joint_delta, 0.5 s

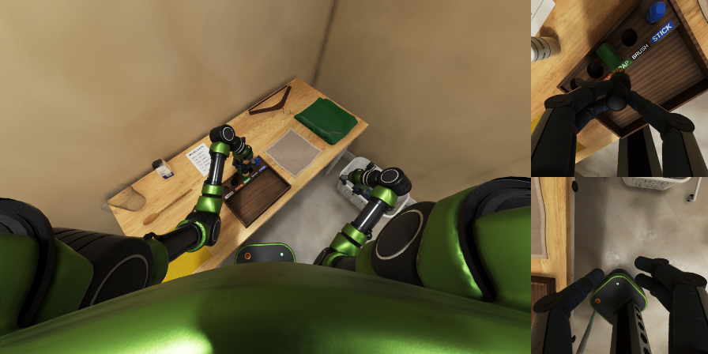R joints 42 -9 122 42 -101 94, 391 -401 231, 16 -13 -98, -61 -79 0, 36, tips 0 -27 145, 12 26 146, -12 26 146. L joints -10 14 92 38 -101 102, 532 82 204, 0 5 -100, -12 -99 -5, 14, tips 0 15 145, 12 -16 147, -12 -16 146. Torso joints 785. Base. Camera 95 -4 970, 44 -2 -90, -4 -100 0

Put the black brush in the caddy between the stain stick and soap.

R501499502501499499501t500499500i500500500m500501500 L491601249492628413486t500486494i500513495m500511496 B500500500
